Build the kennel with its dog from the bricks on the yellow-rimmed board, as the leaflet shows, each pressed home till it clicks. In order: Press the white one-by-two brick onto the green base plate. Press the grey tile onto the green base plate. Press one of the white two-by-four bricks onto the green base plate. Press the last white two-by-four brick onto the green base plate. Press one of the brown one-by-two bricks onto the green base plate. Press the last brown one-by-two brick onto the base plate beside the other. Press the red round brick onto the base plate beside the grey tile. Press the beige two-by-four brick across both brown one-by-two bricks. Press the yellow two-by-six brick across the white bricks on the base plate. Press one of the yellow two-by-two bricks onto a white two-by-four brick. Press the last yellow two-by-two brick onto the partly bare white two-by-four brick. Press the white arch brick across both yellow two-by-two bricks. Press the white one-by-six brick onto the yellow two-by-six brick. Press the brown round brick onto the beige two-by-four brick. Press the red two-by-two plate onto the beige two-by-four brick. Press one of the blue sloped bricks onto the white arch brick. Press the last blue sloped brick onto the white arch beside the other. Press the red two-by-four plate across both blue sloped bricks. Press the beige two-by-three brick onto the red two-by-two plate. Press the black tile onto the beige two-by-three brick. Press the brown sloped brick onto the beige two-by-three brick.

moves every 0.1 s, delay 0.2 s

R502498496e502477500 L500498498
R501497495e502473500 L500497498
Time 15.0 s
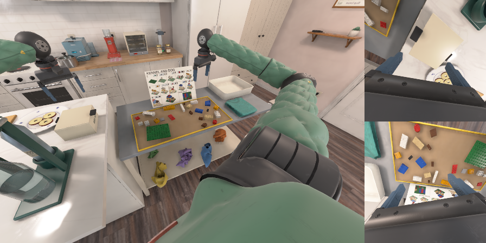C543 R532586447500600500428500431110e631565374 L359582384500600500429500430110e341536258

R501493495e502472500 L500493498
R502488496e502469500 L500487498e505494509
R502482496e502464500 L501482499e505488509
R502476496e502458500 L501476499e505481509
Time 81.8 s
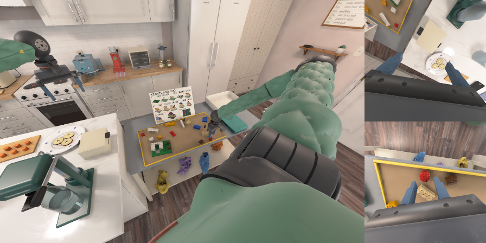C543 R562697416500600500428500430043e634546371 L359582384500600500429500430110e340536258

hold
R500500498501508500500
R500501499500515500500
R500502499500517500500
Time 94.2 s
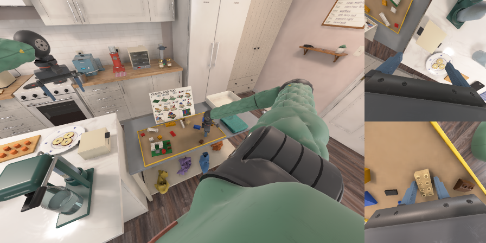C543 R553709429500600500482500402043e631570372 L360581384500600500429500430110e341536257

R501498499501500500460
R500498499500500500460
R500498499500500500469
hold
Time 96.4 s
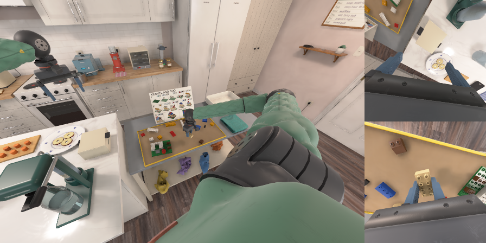C543 R510693411501600500429500430031e620590376 L360581384500600500429500430110e341536258

R454500480500519501500
R456502480500519500500
R457504481500519500500
R462506483501518500500
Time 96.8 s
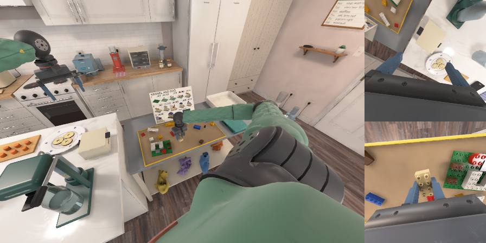C543 R491694404500600500412500453031e609607377 L360582384500600500429500430110e341536258

R471508486501514500500
R481509490500509500500e477521500
R490507495
R497504497
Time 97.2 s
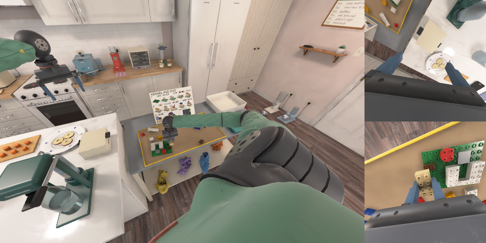C543 R477697397500600500403500475031e599618377 L360582384500600500429500430110e342536258

R500501498
hold
hold
R500501498501501500500
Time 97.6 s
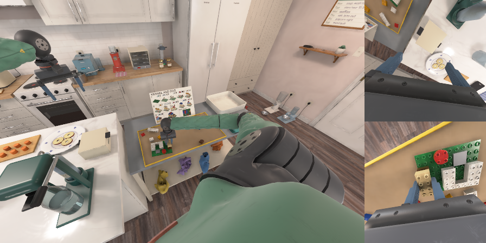C543 R475699397500600500403500476031e598619377 L360581384500600500429500430110e342536258

R500504498
R500505498500500499500
R500503499
R500501501500500500500
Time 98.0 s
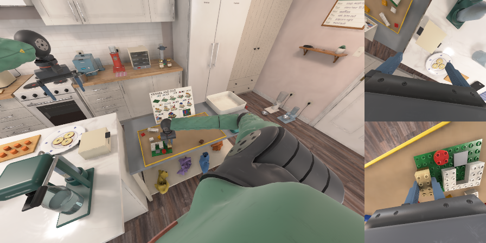C543 R475701397501600500403501477031e598620377 L360581384500600500429500430110e341536258

R501500501
R500500499
R498499497
R500499497
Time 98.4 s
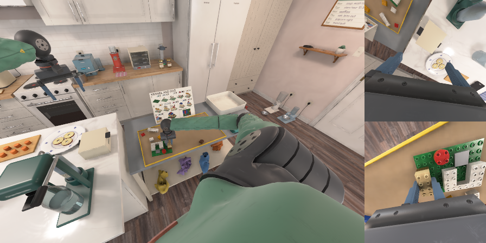C543 R475702397501600500403501477031e597621377 L360581384500600500429500430110e341536258

R502500497
R503503497
R502506498
R501508498
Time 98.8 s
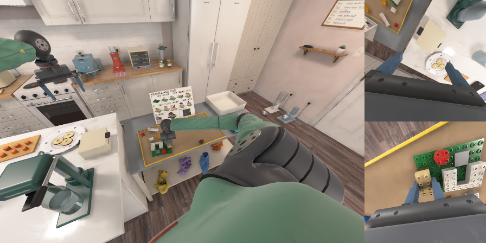C543 R475702396500600500403500477031e597621376 L360582384500600500429500430110e342536258

R501507498
R501505498
R501503498
R501501499
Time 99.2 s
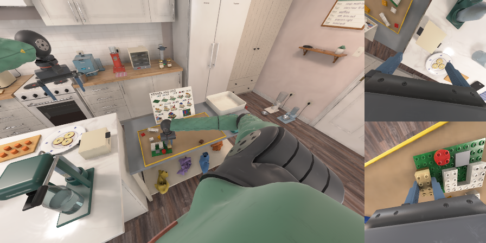C543 R475703397500600500403500477031e597621377 L360581385500600500429500430110e341536259

R501499499
hold
hold
R501499499500500500510
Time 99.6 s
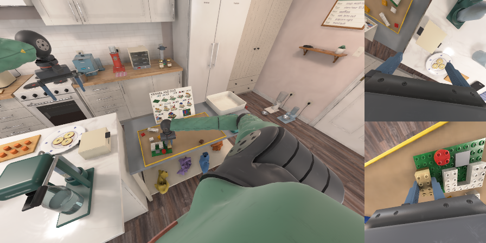C543 R475702397500600500403500477031e597621376 L360582384500600500429500430110e342536259

R501499499500500500507
hold
hold
R500491499
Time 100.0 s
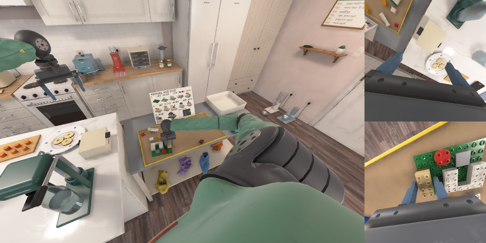C543 R475703397500600500403500477038e597621376 L360581384500600500429500430110e342536258

R500479499
R500472508
R499473524
R498479539500499500518
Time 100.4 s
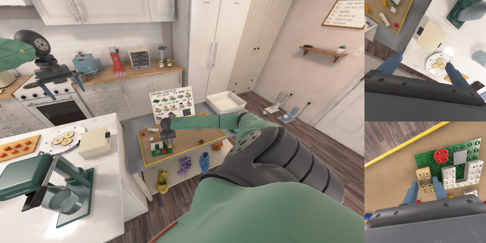C543 R475698397500600500403500477038e598619377 L360581384500600500429500430110e341536258

R498487548
R498493551500499500535
R498495551500498500500
R498497549500498500520
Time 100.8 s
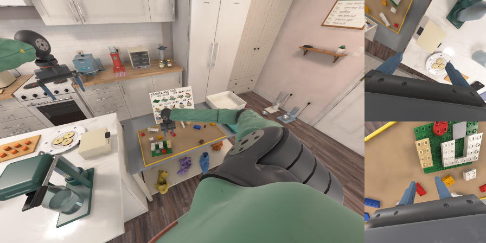C543 R474690418500600500403500476070e594616381 L360581384500600500429500430110e342536258

R499498550
R499500551501499500518
R499502550e468504510
R498505547501499500500
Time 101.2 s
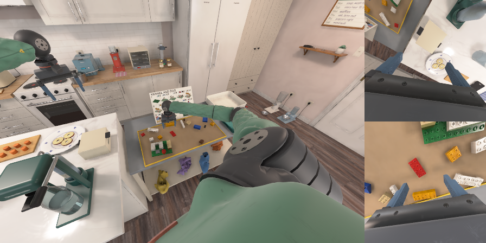C543 R474690437500600499403500474100e589616383 L360581384500600500429500430110e341536257

R499507542501498500500
R499510531
R500510519
R499509508
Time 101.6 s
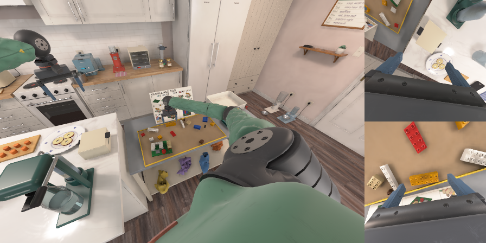C543 R473694458500600499404500472108e577617386 L360581384500600500429500430110e342536257

R500506502
R500502500
hold
hold
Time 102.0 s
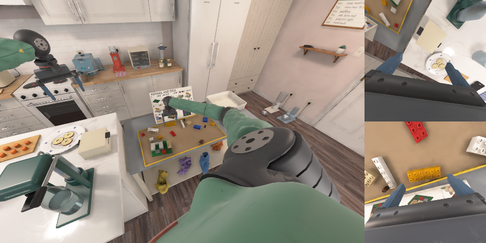C543 R473698460500600500404500471108e575618386 L360581384500600500429500430110e341536257

hold
R502505496500502500500
R504513494500504500500
R503519495500504500500
R501519498
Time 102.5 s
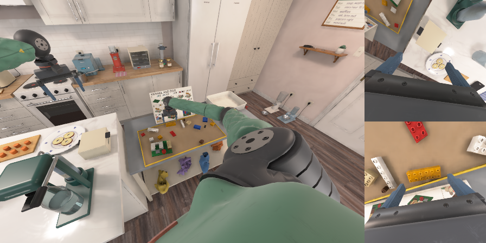C543 R473700460500600500404500473108e575620386 L360581384500600500429500430110e342536257

R500516498501501500500
R500511498
R500504499
R501500499500500500500
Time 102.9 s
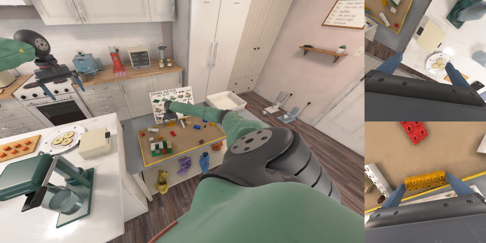C543 R474708459500600500403500476108e573623384 L360581384500600500429500430110e342536257

hold
R501498498500500500460
R500498498500500500460
R500498499500500500460
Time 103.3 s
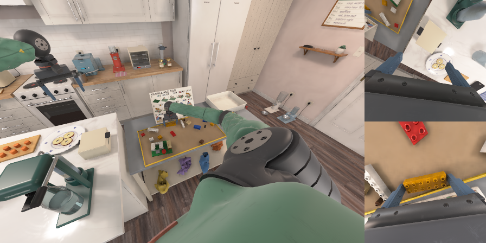C543 R474709459500600500403500476108e573623384 L360581384500600500429500430110e342536257

R500498499500500500460
R500498499500500500490
R500497499500500500490
R500497499501500500490
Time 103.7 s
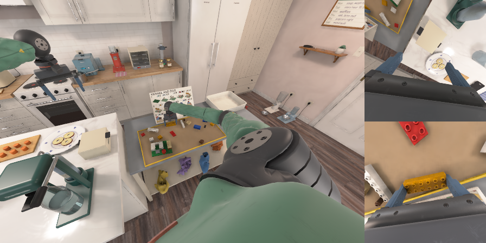C543 R474709459500600500403500476095e573623384 L360581384500600500429500430110e342536257

hold
R501498498500500500500
hold
hold
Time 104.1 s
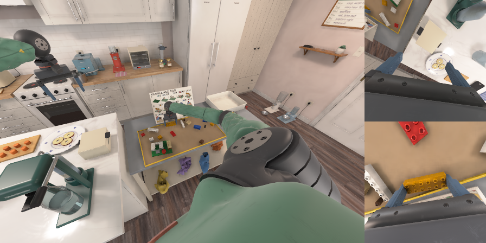C543 R474709459500600500403500476095e573623384 L360581384500600500429500430110e342536257

hold
R500485499
R499471497
R495461487e501489506
R491460475
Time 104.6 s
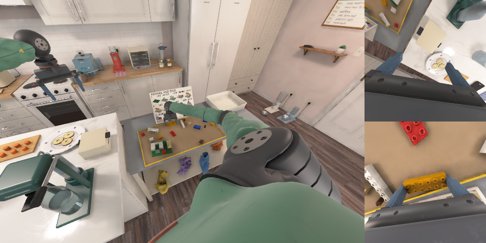C543 R474707459500600500403500476095e574622384 L360581384500600500429500430110e342536257

R486468463
R482479454
R480489449
R479493448
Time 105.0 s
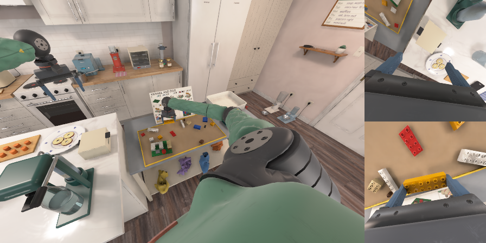C543 R469691448500600501403500476095e580618385 L360581384500600500429500430110e341536257

R479496448
R480499448e489512496
R480500448e487513496
R480501449500501500500e485516495
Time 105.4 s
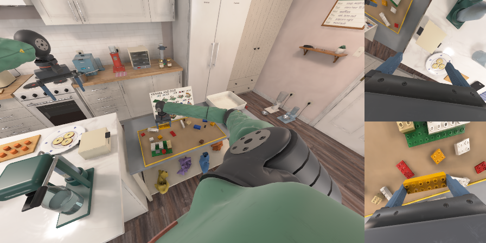C543 R462689429500600500403500476095e580621384 L360581384500600500429500430110e342536258

R482505452e484518494
R484507458
R488508469
R493509481
